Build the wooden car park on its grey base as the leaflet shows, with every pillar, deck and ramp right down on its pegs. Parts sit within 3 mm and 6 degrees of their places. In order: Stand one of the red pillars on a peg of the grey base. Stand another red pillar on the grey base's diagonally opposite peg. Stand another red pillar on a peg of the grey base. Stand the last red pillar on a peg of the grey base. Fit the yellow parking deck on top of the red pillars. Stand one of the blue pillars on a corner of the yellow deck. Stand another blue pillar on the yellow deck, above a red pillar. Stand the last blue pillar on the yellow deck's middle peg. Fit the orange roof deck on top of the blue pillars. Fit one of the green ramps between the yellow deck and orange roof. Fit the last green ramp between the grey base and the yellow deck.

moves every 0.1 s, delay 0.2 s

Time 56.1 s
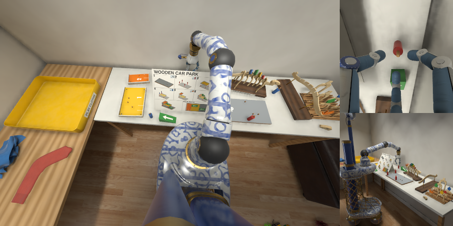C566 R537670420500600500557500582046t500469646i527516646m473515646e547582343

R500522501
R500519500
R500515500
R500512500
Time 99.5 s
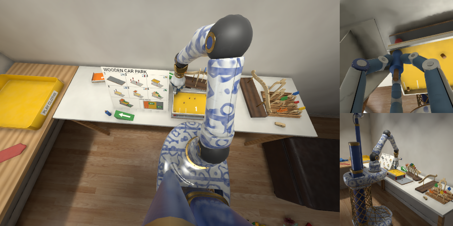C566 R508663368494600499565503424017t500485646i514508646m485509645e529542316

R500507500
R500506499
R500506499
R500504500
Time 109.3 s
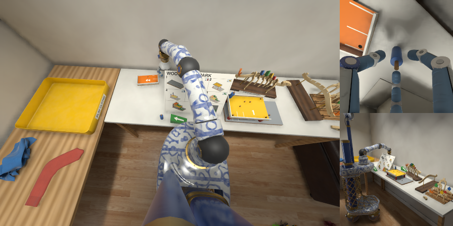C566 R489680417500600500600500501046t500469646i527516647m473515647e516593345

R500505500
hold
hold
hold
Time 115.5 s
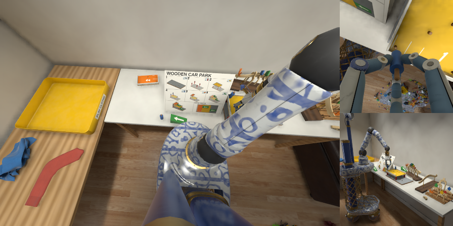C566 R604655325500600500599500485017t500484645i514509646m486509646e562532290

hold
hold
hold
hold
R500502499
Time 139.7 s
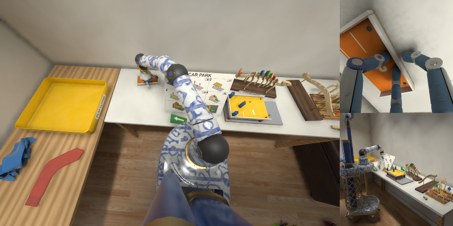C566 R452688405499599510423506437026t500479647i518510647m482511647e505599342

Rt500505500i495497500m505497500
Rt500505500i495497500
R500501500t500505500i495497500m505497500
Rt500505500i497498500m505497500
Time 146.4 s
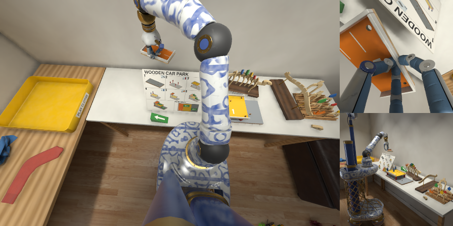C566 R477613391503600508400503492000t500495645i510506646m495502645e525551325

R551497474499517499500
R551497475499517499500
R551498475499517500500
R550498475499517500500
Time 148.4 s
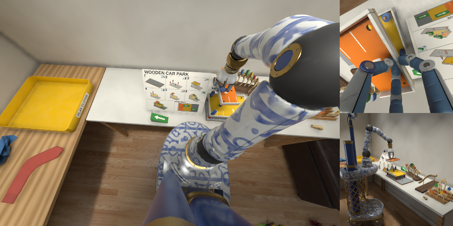C566 R567632345509600500445505584000t500495645i510506646m495502645e543525278

R499525500
R499518500501502500500e511505510
R499509500
hold
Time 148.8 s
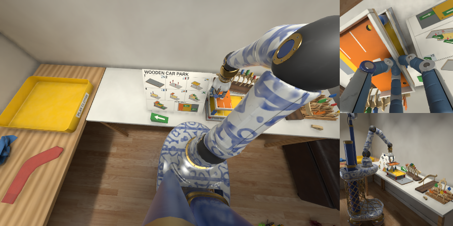C566 R567646345510600500451505587000t500495645i510506646m494502645e549528286

R500500500
hold
hold
R500501499499501498500
R500504499499501497500
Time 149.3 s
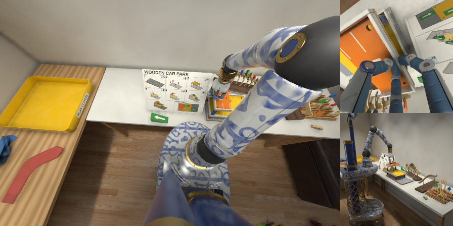C566 R567647345509600500451504587000t500495645i510506646m494502645e551529288

R500505499500500496500
R500505499
R500505499
R500506500
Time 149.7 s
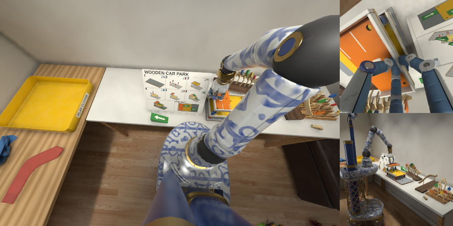C566 R567649345513599499452507587000t500495645i510506646m494502645e551529289

R500505500
R500505500
R500505499
R500506500500500501500
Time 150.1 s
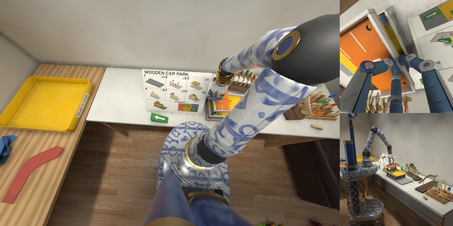C566 R567651345514599500452507587000t500495645i510506646m494502645e551530290

R500505500500500502500
R501505500500500502500
R501505500500500502500
R500505500500500502500
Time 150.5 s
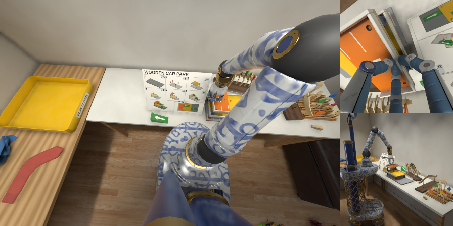C566 R567654345512599500452506587000t500495645i510506646m494502645e553530292

R500505500500500502500
R501506499500500502500
R501506500500500503500
R501505500
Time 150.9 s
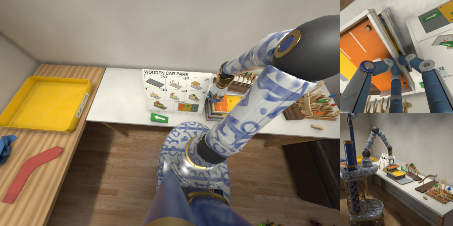C566 R567656345509600500452505587000t500495645i510506646m494502645e555531293

R501502500501500501500m532482469
hold
hold
R500500500
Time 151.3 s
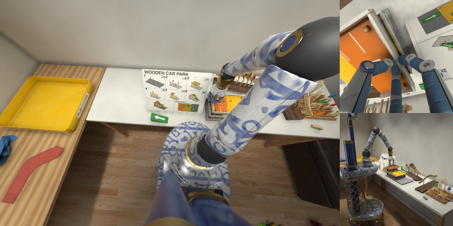C566 R568658345506600500451503587000t500495645i510506646m495503645e557532294

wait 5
Rt500526480m531483469
Rt500525480
Rt500522483i470481474m528485473
Rt500509493i485491490m513494490
Rt500497500i500500501m498503501
Rt500496500i501501500m497504501
Rt500496500i501501500m497504501
Rt500497499i501501499m497504500
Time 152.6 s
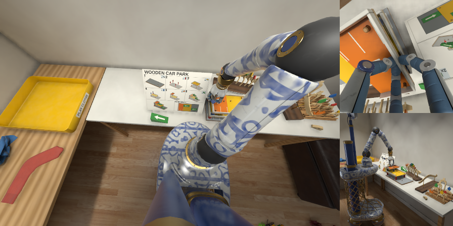C566 R568658345506600500451503587003t500492645i511507646m493503645e557532294

Rt500496500i503501499m496504500
Rt500490501i508504500m490507501
Rt500491502m489507502
Ri505502501m490506502
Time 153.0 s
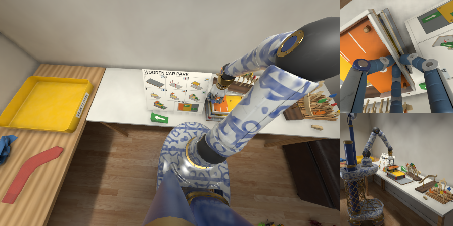C566 R568658345506600500451503587011t500487644i513508646m489506645e557532294

Rt500497501i500500501
Rt500501500i497498499m501500500
Rt500508496i487493494m512493494
Rt500516492i480488488m522487488
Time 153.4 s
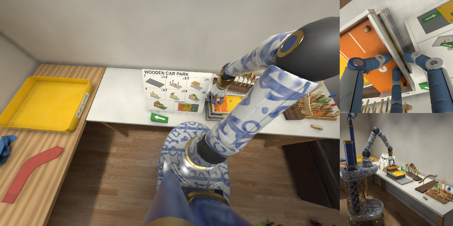C566 R568658345506600501451503587027t500480646i519511647m481511646e557532294

Rt500516492i481489488m521487487
Rt500508497i489494494m512494494
Rt500500502i496498499m501503502
Rt500498502i498498500m499504503
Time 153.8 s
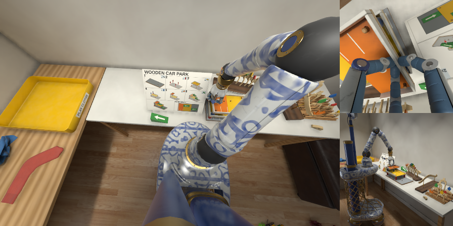C566 R568658345506600500451503587002t500491641i510506642m493501640e557532294

Rt500499500i499499499m500501500
Rt500501498i499499499m501499498
Rt500500498i500500499m500499498
Rt500499499i501500499m499500499
Rt500498500i501500499m498501499
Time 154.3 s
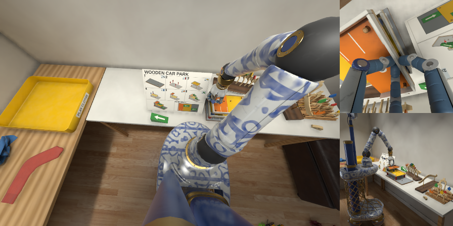C566 R568658345506600500451503587006t500489642i511507643m492502641e557532294

Rt500496500i503501499m497502500
Rt500488503i511506502m489508504
Rt500487504i511506503m487510505
Rt500489504m488509505
Rt500493502i505503502m493506503
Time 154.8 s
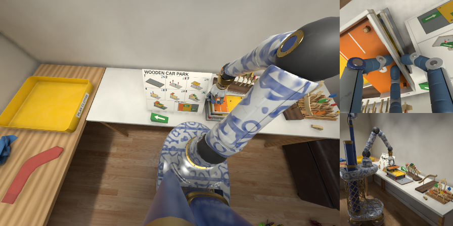C566 R568658345506600500451503587020t500481643i517510643m486506642e557532294

Rt500496501
Rt500496501i502501501m498502501
R500500500t500497501m498502501
Rt500497501m497502501
Rm497502501
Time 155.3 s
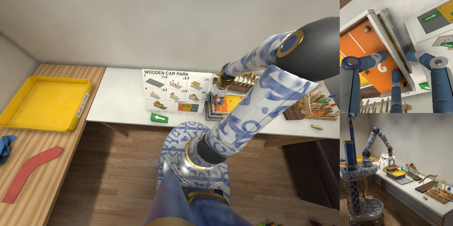C566 R568658345506600500451503587040t500471646i525514646m476513646e557532294

hold
Rt500497501i502501501m497502501
R500495500t500491500i506504500m491506500
R500487500t500484500i511506500m485509500
R497475499499498500500t500484500i514508500m485509500
R491466498499496500500t500491500m491505500
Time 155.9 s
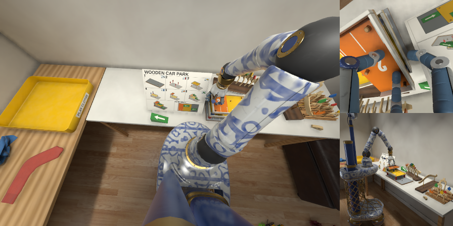C566 R567656345506600500451503587051t500465647i528516647m471517647e556532293

R476470494499493499500
R459482490499490499500
R447497488498487499500
R445507488498485498500
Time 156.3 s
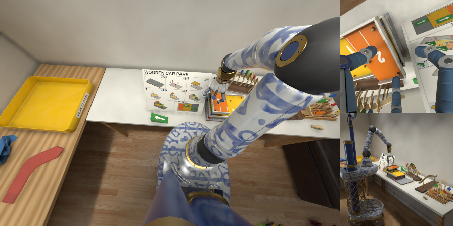C566 R560644343507600500445504584077t500453647i540523647m460524647e549528285

R445513487498483498500
R445515487498482499500
R446515487497482499500
R446515487497481498500
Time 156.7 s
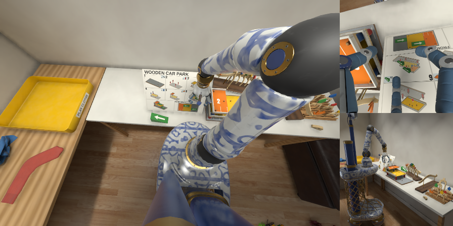C566 R538647338511599500428508569077t500453647i540523647m459524647e541526283

R446515487497481498500
R445515487497481499500
R446515487496482499500e487514534
R446515487496483499500e483517536
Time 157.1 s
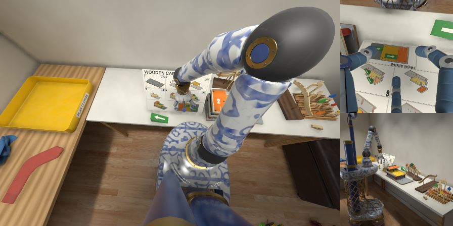C566 R515654333515599499413514547077t500453647i540523647m459524647e538528291

R448515488497485499500e478518534
R450515488498486499500
R457515490498489499500
R465515492498492500500
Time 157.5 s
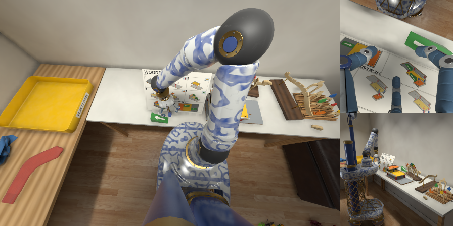C566 R493660328518598498405518525077t500453647i540523647m459524647e530535305

R475514494499495501500
R484512496499496501500
R492508498
hold
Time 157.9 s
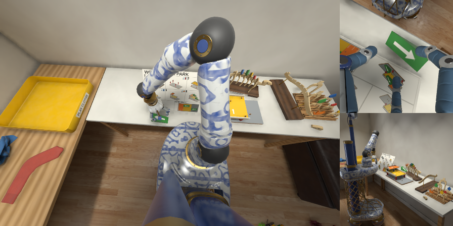C566 R480666325519598498403519514077t500453647i540523647m459524647e520542314

R500501500
hold
hold
R500503500
R500509500
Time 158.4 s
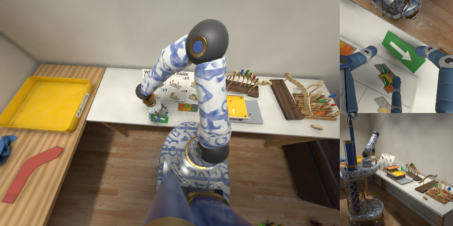C566 R478668325519598497403519512077t500453647i540523647m459524647e518544316

R500517501
R500522501
R499523501500499500500
R500523501
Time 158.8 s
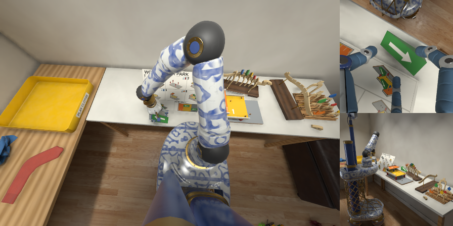C566 R478672325519598497403519512077t500453647i540523647m459524647e516546318

R500520500
R500516500
R500513500
R500510500
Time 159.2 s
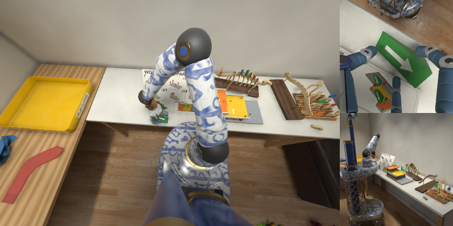C566 R478681325519598497403519511077t500453647i540523647m459524647e511552322

R500506500
hold
hold
Rt500501500i499499500m501499500
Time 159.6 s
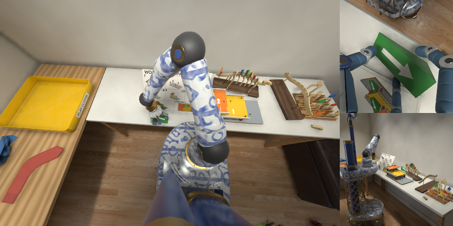C566 R478686325519598498402519511077t500453647i540523647m459524647e509555324

Rt500507500i494497500m506496500
Rt500512500i490494500m510494500
Rt500512500i489494500m511494500
Rt500513500i489494500m511494500
Rt500506498i494496498m507496498
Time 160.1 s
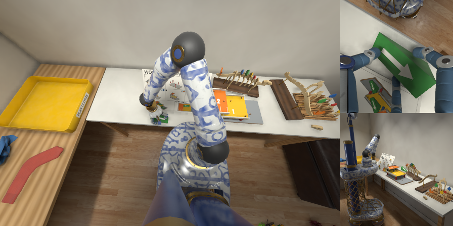C566 R478686325519598498402519511062t500462647i534519647m466520647e509555324

Rt500513495i482490493m518490493
Rt500521490i470484484m531483484
Rt500525488i463481478m537481478
Rt500516492i465486480m536485480
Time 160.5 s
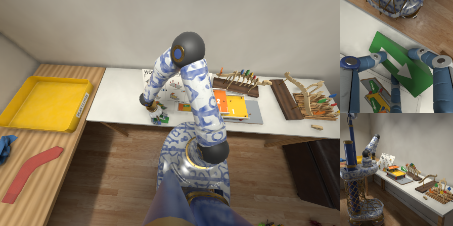C566 R478686325519598498402519511043t500475644i529513646m470513646e509555324

R500499500t500506497i467490482m534489482
R500493500t500502500i469492485m531492485
R500484500t500499501i471494487m529493487
R500472500t500498501i472496488m528495488
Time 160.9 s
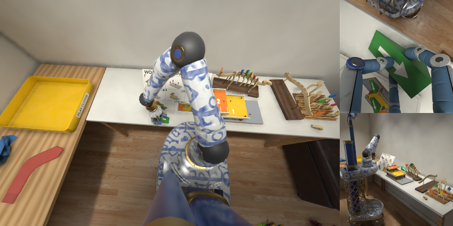C566 R478685325519598498403519511033t500487639i529508645m471509645e509555324

R500462500t500497502i474497490m526496489e520478486
R501453501t500496502i475498491m525497490e525474480
R504447501t500498502i474498490m527497490e527472474
R512447502m526497490
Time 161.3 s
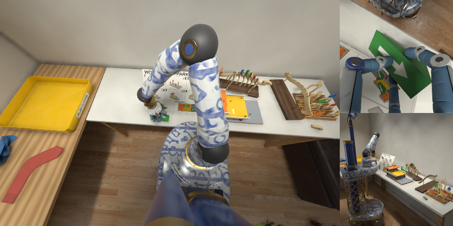C566 R478672325519598498402519512035t500484640i529508645m471509645e514548319

R522449505500499500500t500501500
R534459508t500500499i475499491m525498490
R544470510t500499500i476500492m524499491
R551481511t500498501
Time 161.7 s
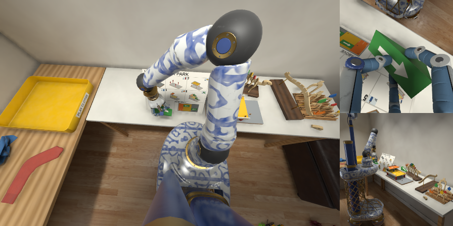C566 R484651327518598499402518511036t500483642i529509645m471509645e526536306

R554490512t500501500i473497489m528496488
R555495512500499499500t500502499i472496488m530495487
R556496512t500505498i475492489m526492489
R556497512t500504498
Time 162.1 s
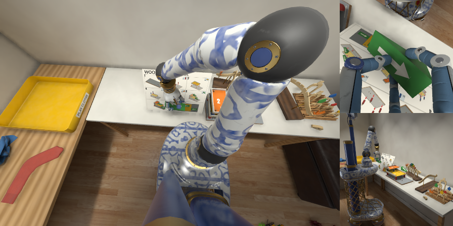C566 R506644331518598498402518510036t500482642i528510645m471510645e535528291

R556497511
R555497512t500501500i475495490m525494490
R556497512500499499500t500499500i476496490m524495490
R556497513i476497491m523495491
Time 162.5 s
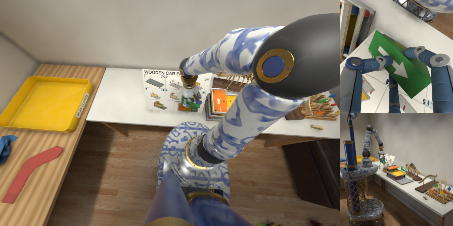C566 R529643335518598498402518510035t500484640i529508645m471509645e538526282

R556497512501499499500i477497491m523496491
R556497512i475497490m525495490
R556497512t500501500
R556497513i474496489m526495489
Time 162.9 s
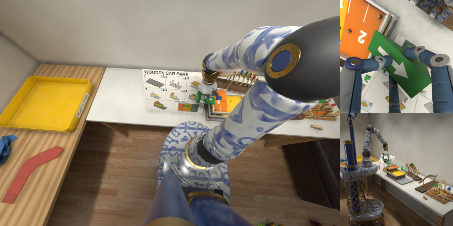C566 R552642340518598498402518508035t500484640i529508645m471509645e542526281

R556497513500499499500
R556497513e528507508
R556498513i474497490
R557501513
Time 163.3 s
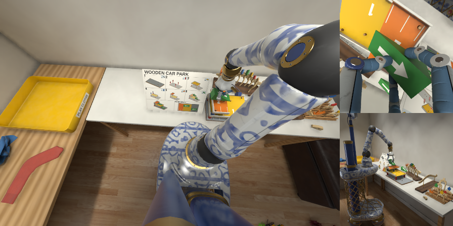C566 R576641345518598498402518508035t500484641i529508645m471509645e551528284

R556505513501499499500
R550515511
R541526509m526496489
R529532507
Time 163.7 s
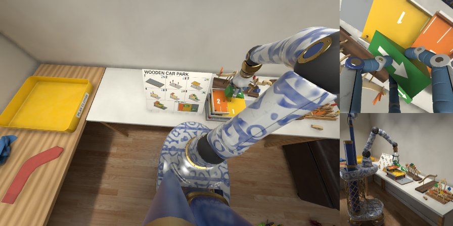C566 R599642349518598498402518507035t500484641i528508645m471509645e563532288

R517532505i473498489
R508528503
R502522502m527496489
R500513501
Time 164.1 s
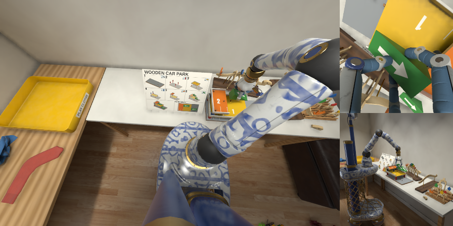C566 R610654351519598498402519507035t500484640i528509645m471509645e574540294

R500505500t500500501
hold
Rt500499501i474498490m527497490
Rt500497501i476499491m524498491
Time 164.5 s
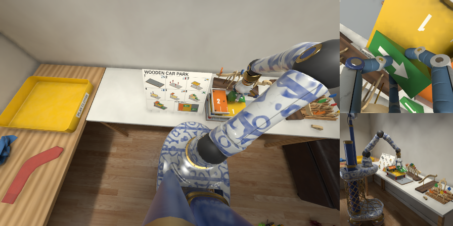C566 R610659352519598499402519507035t500484641i528509645m471509645e577542297

R498500500t500496501i478500492m523500492
R496501500i479500493m522500493
R494501500500499499500t500501500i475498491m525497491
R494501499500499498500t500507496i473490487m528490487
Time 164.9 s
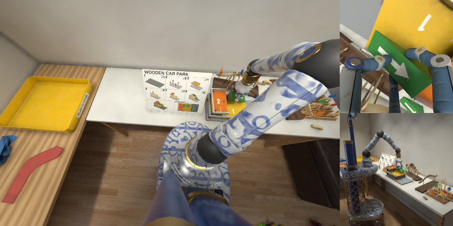C566 R610659352519598499402519507037t500482642i528510645m471510645e577542297

R494501499t500510495i470489485m531488485
R494501499500500499500t500507497i471490486m530489486
R494501500499500498500t500502499i471493487m529492486
R494502499t500501500i472495488m528494488
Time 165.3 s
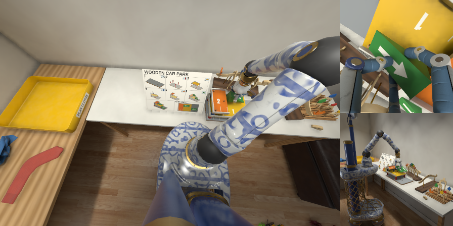C566 R607660352521598499402521506033t500486639i529508645m471508645e575542298

R494502499t500499501i474496490m526496490
R496503499500500499500t500498501i475497490
R498504500i475498491m525497491
R499505500t500497501i476498491m524498491
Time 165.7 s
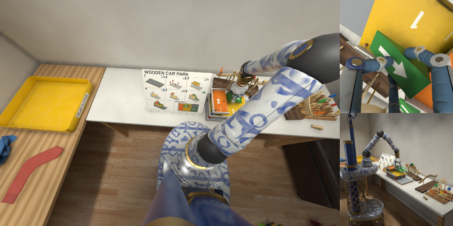C566 R605661351523597498403523506034t500486640i529508645m471508645e573541300

R500505500t500499501i475498491m525497490
R500505500i474497490m526497489
R499506500t500502500
R499506500m527497489
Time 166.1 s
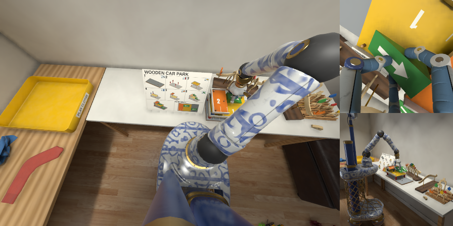C566 R605663351524597498403524506035t500483641i529508645m471508645e573542301

R500505500t500501500i474498490m526497490
R500505500t500499500i475498491m525497491
R500506499i476499492m524499492
R500506499t500498501i477500492m523499492
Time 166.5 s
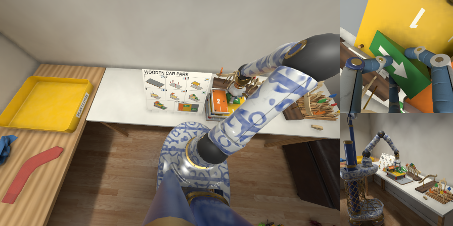C566 R605666351524597498403524506035t500484641i528509645m471509645e573543302

R500505500i476498491m525498491
R499504500t500503499i476493490m525493490
hold
R500500500t500504498
